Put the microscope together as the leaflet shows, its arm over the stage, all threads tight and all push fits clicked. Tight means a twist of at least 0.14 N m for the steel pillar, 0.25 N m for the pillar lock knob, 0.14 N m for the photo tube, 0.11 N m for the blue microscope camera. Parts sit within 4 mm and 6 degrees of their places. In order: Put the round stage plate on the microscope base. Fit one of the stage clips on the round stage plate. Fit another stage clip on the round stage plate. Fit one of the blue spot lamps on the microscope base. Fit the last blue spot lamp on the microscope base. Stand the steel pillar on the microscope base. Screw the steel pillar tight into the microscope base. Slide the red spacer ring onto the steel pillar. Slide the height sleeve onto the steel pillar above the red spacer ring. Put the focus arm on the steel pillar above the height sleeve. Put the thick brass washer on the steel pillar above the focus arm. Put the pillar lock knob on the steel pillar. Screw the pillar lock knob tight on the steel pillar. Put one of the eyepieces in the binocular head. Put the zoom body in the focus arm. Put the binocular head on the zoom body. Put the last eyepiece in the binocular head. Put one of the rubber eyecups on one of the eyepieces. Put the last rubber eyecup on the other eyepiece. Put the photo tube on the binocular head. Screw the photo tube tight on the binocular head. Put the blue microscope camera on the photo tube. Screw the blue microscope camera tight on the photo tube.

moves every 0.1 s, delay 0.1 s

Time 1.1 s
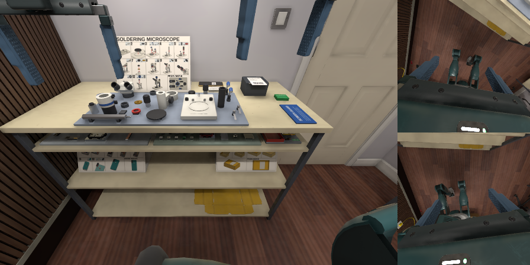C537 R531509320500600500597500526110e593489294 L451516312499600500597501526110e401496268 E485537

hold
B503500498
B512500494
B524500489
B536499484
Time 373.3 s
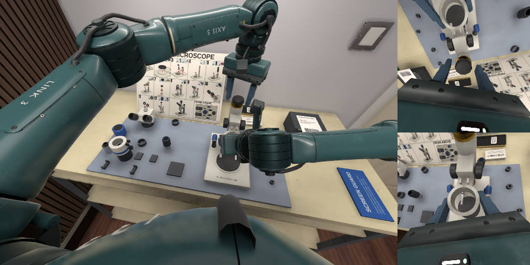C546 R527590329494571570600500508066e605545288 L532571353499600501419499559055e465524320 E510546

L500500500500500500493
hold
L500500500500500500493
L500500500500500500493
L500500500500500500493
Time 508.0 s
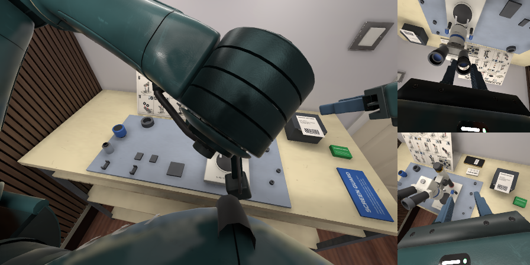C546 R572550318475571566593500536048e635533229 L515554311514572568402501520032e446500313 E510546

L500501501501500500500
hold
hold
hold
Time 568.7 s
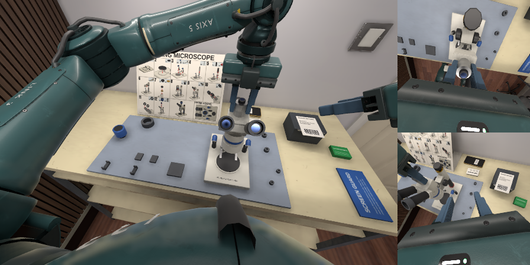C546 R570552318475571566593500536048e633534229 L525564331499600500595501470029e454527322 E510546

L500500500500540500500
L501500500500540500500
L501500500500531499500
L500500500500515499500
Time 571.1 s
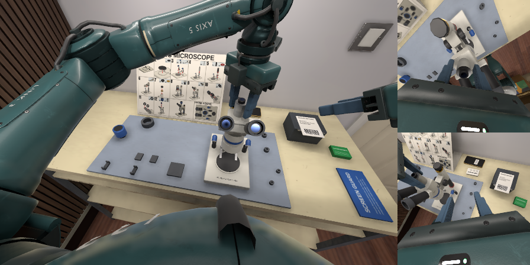C546 R570552318475571566593500536048e633534229 L525564331499600501551501414045e454529322 E510546

L500500500500481500500
L500500500500472500500
L500500500500469500500
L500500500500469500500
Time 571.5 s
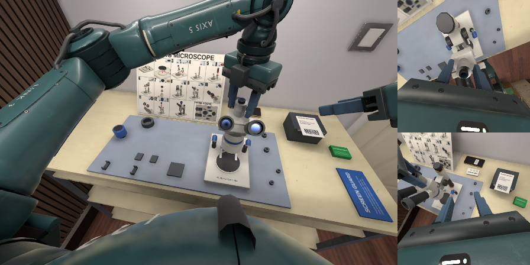C546 R570552318475571566593500536048e633534229 L525564331499600501570501429045e454528322 E510546

L500500500500469500500
L500500500500469500500
L500500500500469500500
L499500500500469500500
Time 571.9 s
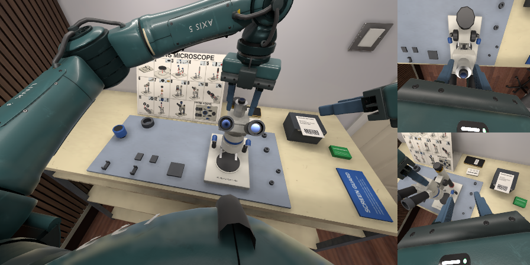C546 R570552318475571566593500536048e633534229 L525564331499600500595501468045e454528322 E510546

L499500500500470500500
L500500500500470500500
L501500500500469500500
L501500500499469499500
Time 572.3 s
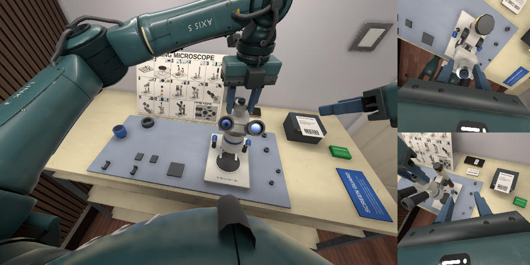C546 R570552318475571566593500536048e633534229 L525564331499600500599501514045e453527322 E510546

L500500500499469499500
L499500500500469500500
L500500500500469501500
L500500500500469500500
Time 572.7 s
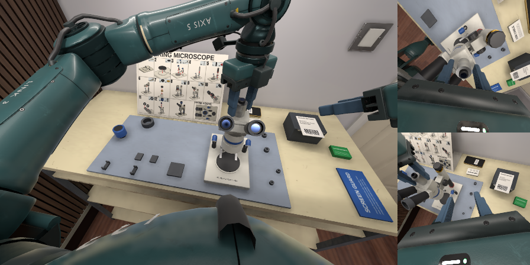C546 R570552318475571566593500536048e633534229 L525564331500600499582501557045e453526322 E510546

L500500500500469500500
L500500500500470500500
L501500500500470500500
L501500500500469500500
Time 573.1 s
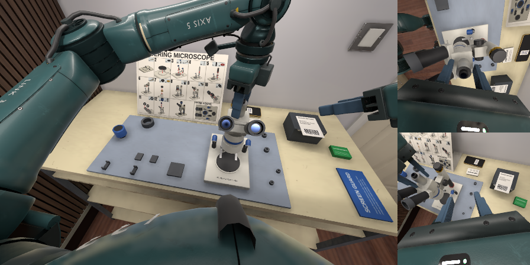C546 R570552318475571566593500536048e633534229 L525564330500600499548501588045e452525322 E510546

L500499500500469500500
L499500500500469500500
L500500500500469500500
L500500500500469500500
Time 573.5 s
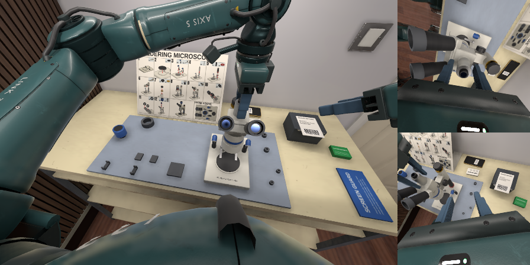C546 R570552318475571566593500536048e633534229 L525564330501600499503501600045e452524321 E510546

L500500500500469500500
L500500500500470500500
L500500499500477500500
L500500499500488500500
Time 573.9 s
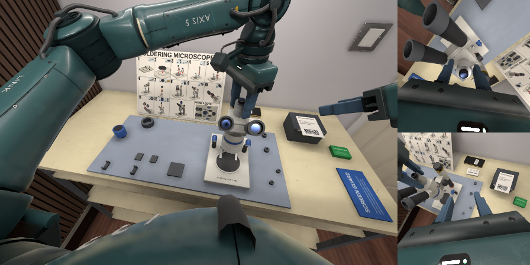C546 R570552318475571566593500536048e633534229 L526564331501600499458501591045e452523321 E510546

hold
hold
hold
L500500501
hold
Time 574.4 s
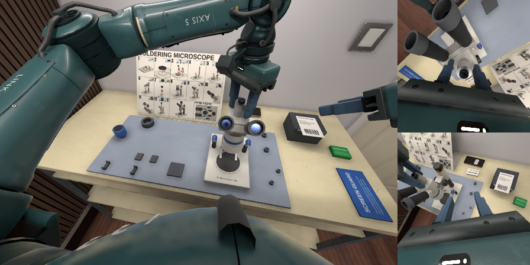C546 R570552318475571566593500536048e633534229 L526564330501600499449501586045e452523321 E510546

hold
hold
L500500500500500500493
hold
hold
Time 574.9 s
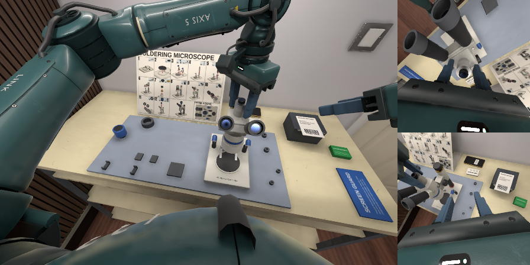C546 R570552318475571566593500536048e633534229 L526564331501600499449501586043e452523321 E510546

L500500500500500500493
hold
L500500500500500500493
hold
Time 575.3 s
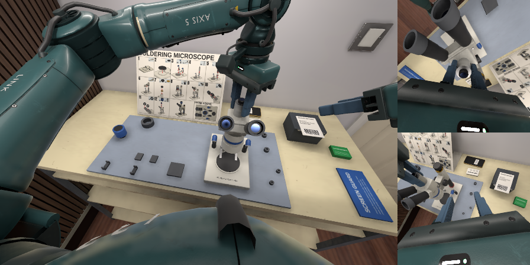C546 R570552318475571566593500536048e633534229 L526564331501600499449501586031e452523321 E510546

hold
hold
L500500500500500500493
L500500500500500500504
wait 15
L500500500500509500500
L500500500500525500500
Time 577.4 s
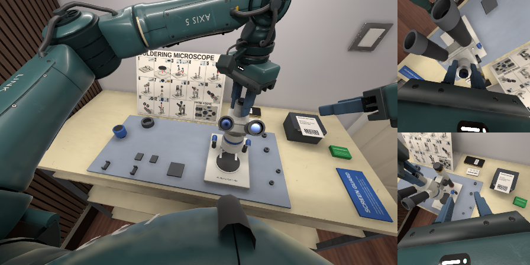C546 R570552318475571566593500536048e633534229 L526564331501600500450501587029e452523321 E510546

L500500500500536500500
L500500499500540500500
L500500499500540500500
L500500500500540500500
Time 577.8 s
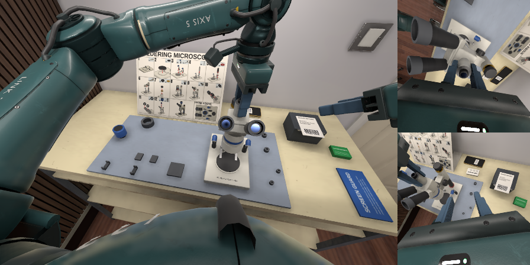C546 R570552318475571566593500536048e633534229 L525564330500600499501501600029e452524321 E510546

L500500500499540500500
L500500500499540500500
L500500500500540500500
L500500500500534500500
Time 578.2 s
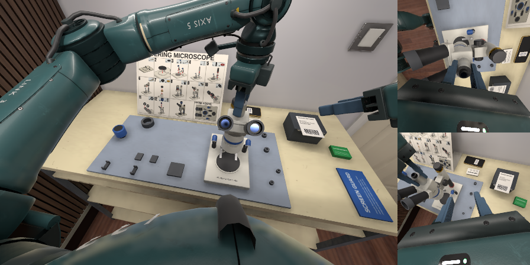C546 R570552318475571566593500536048e633534229 L525564330500600499557501582029e453525322 E510546

L500500500500500500500
hold
hold
hold
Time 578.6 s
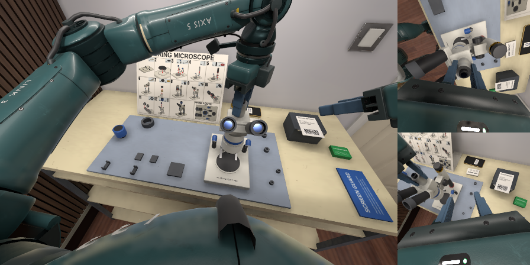C546 R570552318475571566593500536048e633534229 L525564330500600499563500578029e453526322 E510546

hold
L500500500500500500516
hold
hold
hold
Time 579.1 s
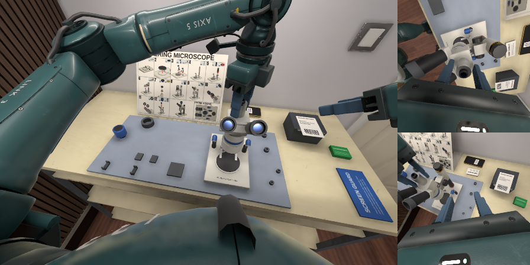C546 R570552318475571566593500536048e633534229 L525564330500600499563500578045e452526322 E510546

hold
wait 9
L500500500500497500500
L500500500500486500500
L500500500500475500500
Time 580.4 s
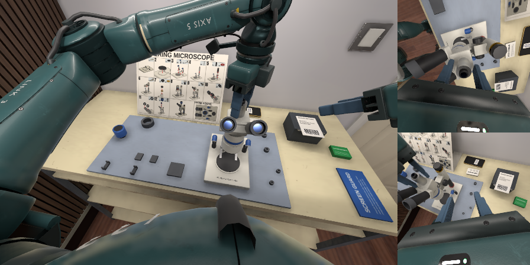C546 R570552318475571566593500536048e633534229 L525564330500600499560501580045e453526322 E510546

L500500501500470500500
L500500501500469500500
L500500500500469500500
L500500500500469500500
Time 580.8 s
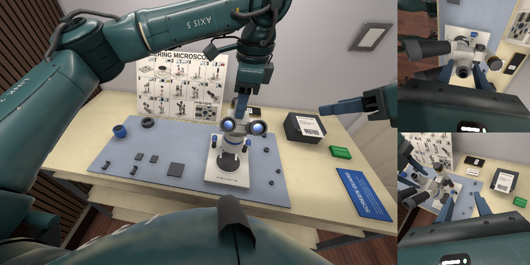C546 R570552318475571566593500536048e633534229 L525564331500600499519501598045e452525321 E510546

L499500500500469500500
L499500500500469500500
L500500500500472500500
L500500500500483500500
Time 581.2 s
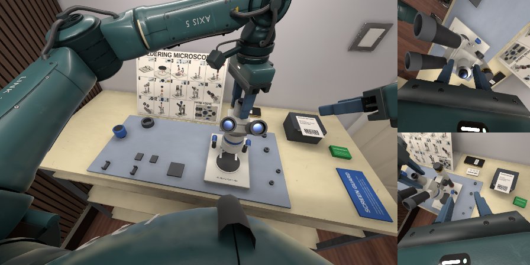C546 R570552318475571566593500536048e633534229 L525564330500600499473501596045e452524321 E510546

hold
hold
hold
L501500500
hold
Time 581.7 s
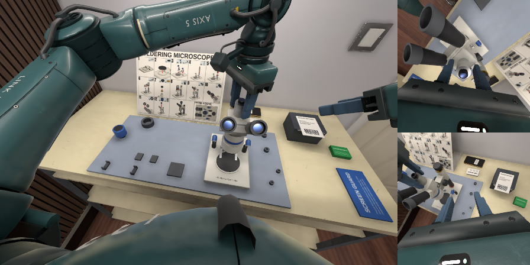C546 R570552318475571566593500536048e633534229 L525564330500600500464501593045e452523321 E510546

hold
L500500500500500500493
hold
L500500500500500500493
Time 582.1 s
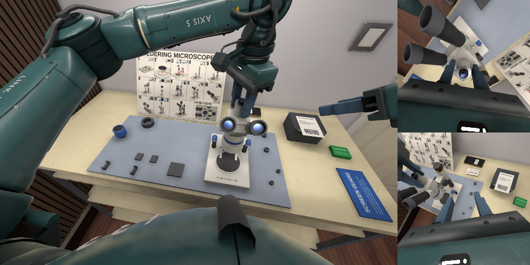C546 R570552318475571566593500536048e633534229 L526564330500600500464501593038e452523321 E510546

hold
L500500500500500500493
hold
hold
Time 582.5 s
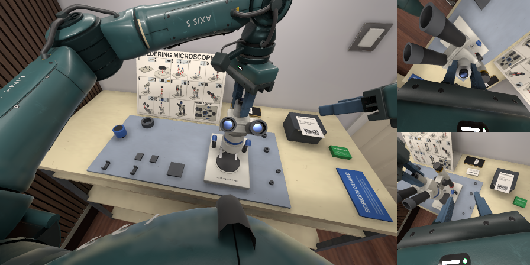C546 R570552318475571566593500536048e633534229 L526564330500600499464501593029e452523321 E510546

hold
L500500501500500500493
L500500501500500500504
hold
hold
L500500500
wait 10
L500500500500501500500
L500500500500505500500
L500500500500509500500
L500500500500511500500
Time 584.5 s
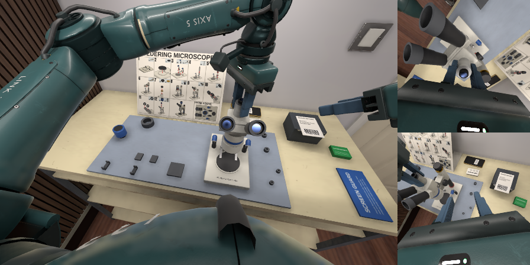C546 R570552318475571566593500536048e633534229 L526564330500600500469500595029e452523321 E510546

L500500500500511500500
L500500500500511500500
L500500500500497500500
hold
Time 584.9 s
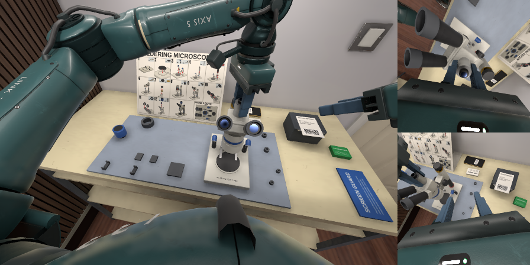C546 R570552318475571566593500536048e633534229 L526564330500600500482500598030e452524321 E510546

hold
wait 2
L500500500500499500516
hold
hold
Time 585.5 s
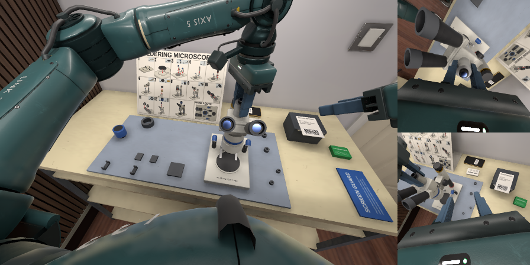C546 R570552318475571566593500536048e633534229 L526564330500600500476500597031e452524321 E510546

hold
hold
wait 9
L500496500
L500490500
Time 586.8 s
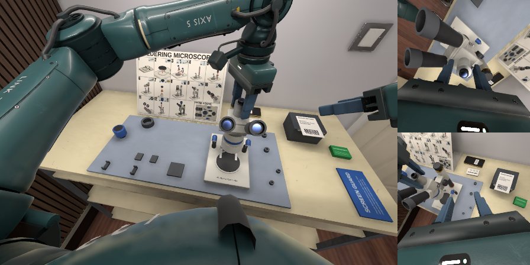C546 R570552318475571566593500536048e633534229 L526564330500600500475500597045e452524321 E510546

L500483500e501486496
L500478500e501479494
L498475501e500479494
L495474502500499500526e498480494
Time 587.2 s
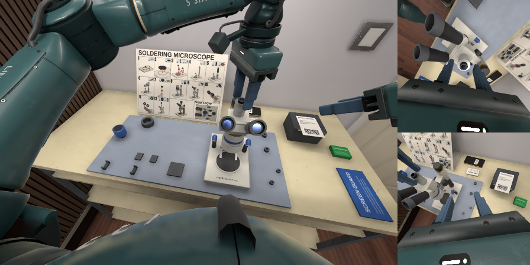C546 R570551318475571566593500536048e633534229 L526555331500600500475500597045e453518320 E510546

L487478504500496500500e490483495
L478484506500492500500e481484495
L469491508499490500500e471486496
L464497508499488500500
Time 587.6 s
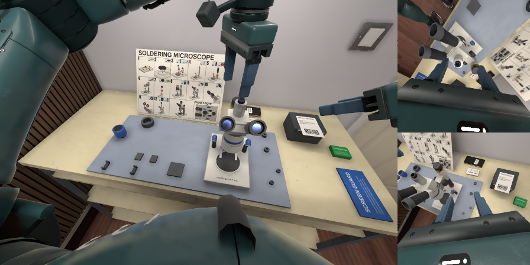C546 R570552318475571566593500536048e633534229 L518547333500600500467500595072e448510317 E510546

L463503509500487500500
L465507509500488501500
L465510510499489501500
L464512510499489500500
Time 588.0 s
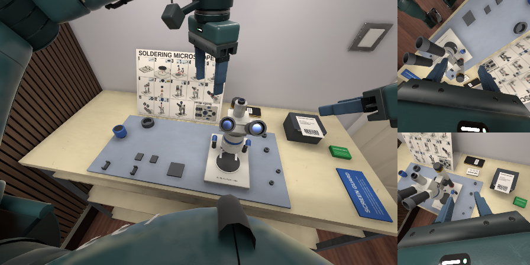C546 R570552318475571566593500536048e633534229 L503549336500600500451501587071e434510317 E510546

L464514511500489500500
L465514511500490501500
L466515510500490501500
L466516510500489500500
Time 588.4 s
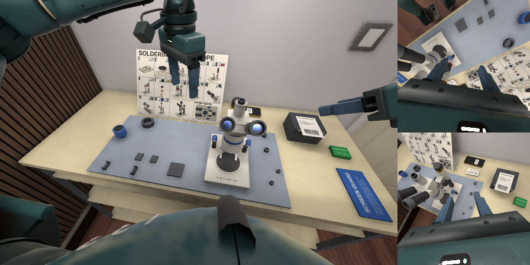C546 R570552318475571566593500536048e633534229 L488555341500600499438501578071e420514315 E510546

L466517510500490500500
L467517509500490500500
L466516510500490500500e476507489
L466515510500490500500
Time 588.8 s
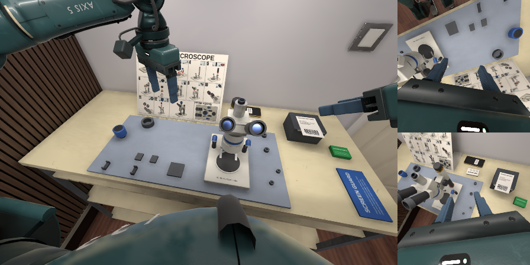C546 R570552318475571566593500536048e633534229 L473562345501600499426501567071e408519312 E510546

L465514511500490500500
L464515511500490501500
L465516511500489501500
L466516511500489500500
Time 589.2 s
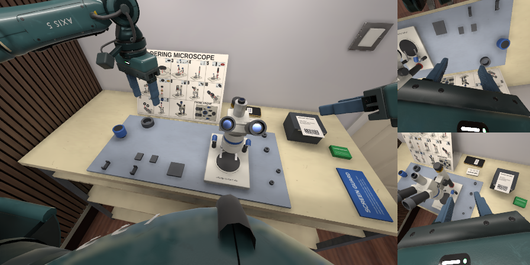C546 R570551318475571566593500536048e633534229 L457569350500600499417501555071e398523307 E510546

L467515511500490500500
L467515510500490500500
L467515509500490500500
L466515509500490501500
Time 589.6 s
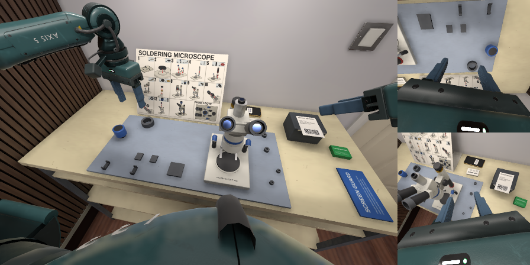C546 R570551318475571566593500536048e633534229 L443575354501600499409501541071e391527302 E510546

L466515510500490501500
L467517511501491500500
L469521511501492500500
L471524511500493500500
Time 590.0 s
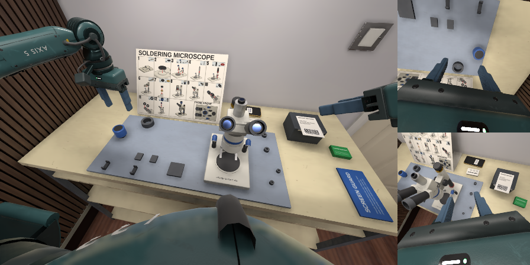C546 R570551318475571566593500536048e633534229 L428583359501600499404501528071e386531298 E510546

L474527511500494500500
L476528510500495500500
L482529507500497500500
L488530504501498500500
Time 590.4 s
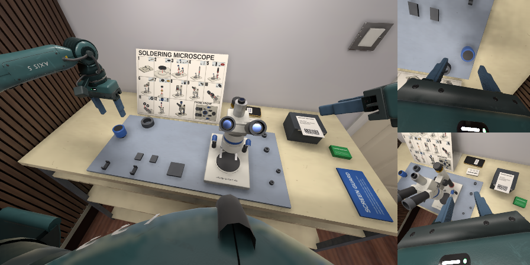C546 R570551318475571566593500536048e633534229 L417594363501600499402501520071e384535296 E510546

L494527502
L497523501
L499518501500500501500
L500513501
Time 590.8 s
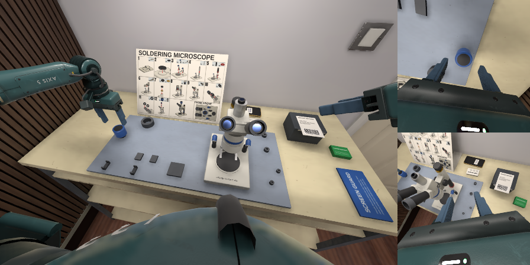C546 R570551318475571566593500536048e633534229 L415606364501600500402501518071e384539296 E510546

L500507501
hold
hold
hold
L500502500500500500490
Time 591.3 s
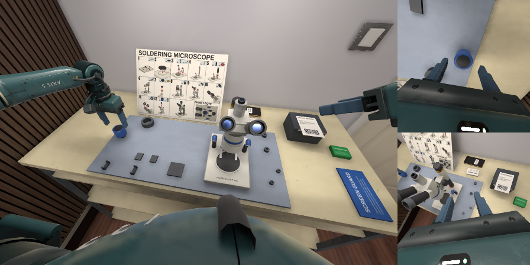C546 R570551318475571566593500536048e633534229 L415608365500600499402500519071e385540297 E510546

L500505500
L501509500
L501512499
L500514499
